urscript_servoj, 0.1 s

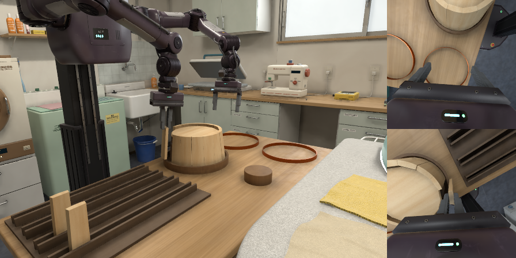R joints 92 3 -115 92 -70 4 29, 395 10 163, -6 -10 -99, -51 -85 11, 11. L joints 102 68 -127 96 -58 12 -150, 450 358 171, 0 -21 -98, -100 -4 0, 100. Torso joints 863. Base. Camera 1026 -700 401, -56 79 -26, 82 57 -3
servoj([1.6091, 0.0558, -2.0105, 1.6040, -1.2278, 0.0740, 0.5088]) # right
rq_move(229) # right
servoj([1.7724, 1.1830, -2.2120, 1.6761, -1.0052, 0.2128, -2.6128]) # left
rq_move(22) # left
set_torso([0.863])
set_base([0.000, 0.000, 0.0000])

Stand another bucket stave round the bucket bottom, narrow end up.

servoj([1.6080, 0.0083, -2.0083, 1.5647, -1.2260, 0.0857, 0.4778]) # right
rq_move(255) # right
servoj([1.7752, 1.1825, -2.2103, 1.6793, -1.0091, 0.2121, -2.6095]) # left
set_torso([0.862])
set_base([0.000, 0.000, -0.0003])
